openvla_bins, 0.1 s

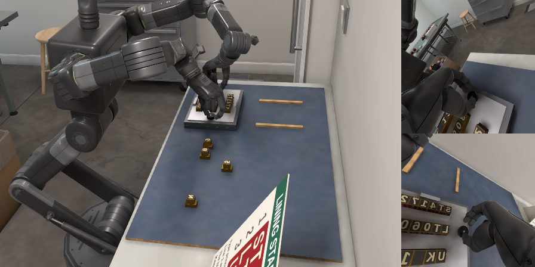R 35 -68 1430, 5 83 55, 84 26 -47, 24, tips 11 31 122, 24 70 125, 6 70 125, -10 40 63, -22 40 56. L 65 -171 1587, 4 84 55, 67 38 -64, 21, tips 17 -34 122, 24 -70 125, 6 -70 125, -10 -40 63, -22 -39 58. Base. Camera 1670, -5 -83 -55

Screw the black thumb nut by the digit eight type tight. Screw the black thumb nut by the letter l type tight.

128 128 128 128 128 128 101 128 127 128 128 128 128 128 128 128 128 128 129 128 128 128 128 128 128 128 128 128 104 128 130 128 128 129 128 128 128 128 128 128 129 128 128 128 128 128 128
